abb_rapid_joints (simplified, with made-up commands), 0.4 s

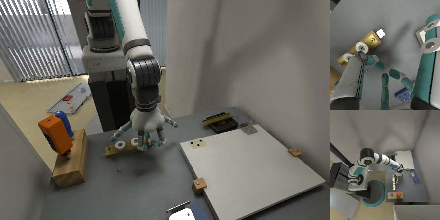R joints -11 36 107 1 37 10, 564 96 90, -1 0 -100, 100 1 -1, 20, tips 0 -18 133, 113 -37 129, 11 15 133, -10 14 132, -113 -37 129. Torso joints 774. Camera 923 31 493, -76 26 -59, 31 95 1
MoveAbsJ [-10.5,36.0,107.3,0.6,36.8,9.6], v10, fine, tool0;
g_MoveTo 19.7;
Set_thumb [0.0,-18.0,132.5];
Set_index [112.7,-36.6,128.9];
Set_middle [10.6,14.7,132.6];
Set_ring [-10.1,14.2,132.1];
Set_little [-112.9,-36.6,128.8];
Set_torso [773.6];

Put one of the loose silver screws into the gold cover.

MoveAbsJ [-6.7,37.3,106.8,0.0,35.8,14.6], v100, fine, tool0;
Set_thumb [0.0,-18.4,132.0];
Set_index [112.8,-36.5,128.7];
Set_middle [10.2,14.7,132.1];
Set_ring [-10.2,14.4,132.3];
Set_little [-112.3,-36.8,128.9];
